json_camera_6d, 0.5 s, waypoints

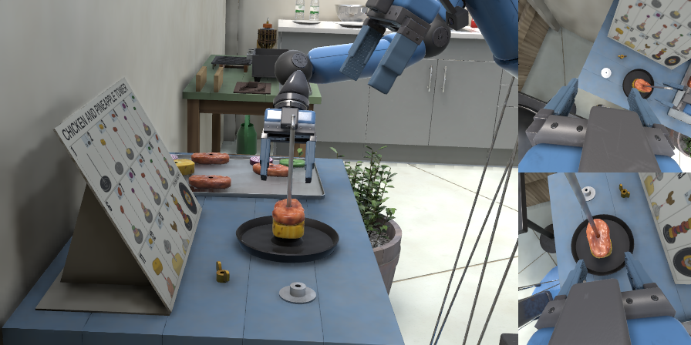R 50 2 1230, -8 92 -38, -100 -6 6, 71. L 145 -132 903, -48 86 15, -24 -30 92, 94. Base. Camera 474, 3 -95 -30
{"right": {"position": [0.050, 0.002, 1.230], "rotation": [-0.036, -0.383, -0.923, -0.996, -0.060, 0.064], "gripper": 0.071}, "left": {"position": [0.145, -0.132, 0.903], "rotation": [-0.842, -0.411, -0.349, -0.238, -0.297, 0.925], "gripper": 0.094}, "base": [0.000, 0.000, 0.000]}

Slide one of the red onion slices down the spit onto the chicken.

{"right": {"position": [0.032, -0.049, 1.413], "rotation": [-0.139, -0.368, -0.920, -0.978, -0.093, 0.185], "gripper": 0.066}, "left": {"position": [0.145, -0.132, 0.903], "rotation": [-0.842, -0.411, -0.349, -0.238, -0.296, 0.925], "gripper": 0.094}, "base": [0.000, 0.000, 0.000]}
